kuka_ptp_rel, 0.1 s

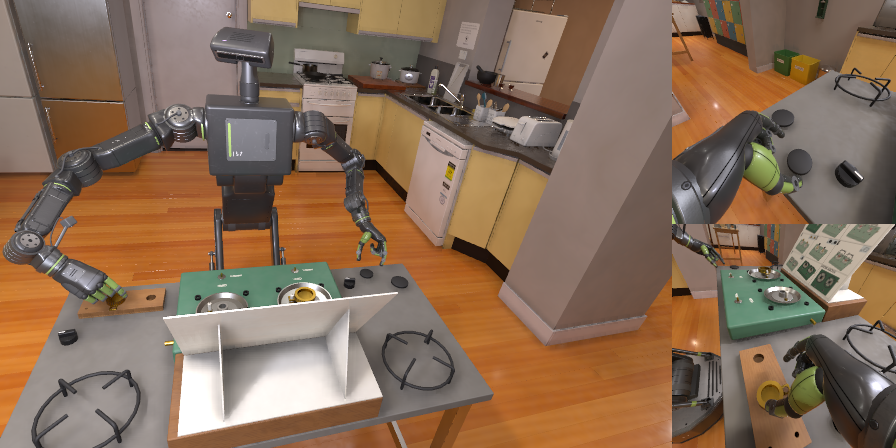R joints 49 62 -61 56 127 -80 -61, 433 -397 76, -36 34 -87, 64 77 3, 44, tips 15 6 125, 15 87 126, 6 43 74, -10 40 66, -22 39 60. L joints -42 43 11 127 -3 -46 112, 350 389 49, 56 -31 -77, -49 -87 -1, 44, tips 15 -6 124, 15 -87 126, 6 -44 74, -10 -40 66, -22 -39 60. Torso joints 425. Camera 1334 -94 799, -82 28 -50, 26 96 11

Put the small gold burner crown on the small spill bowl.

R: PTP_REL {A1 0.53, A2 -0.90, A3 -0.05, A4 -2.29, A5 -0.40, A6 -1.67, A7 -1.44}
R: GRIP(44.2)
L: GRIP(44.0)
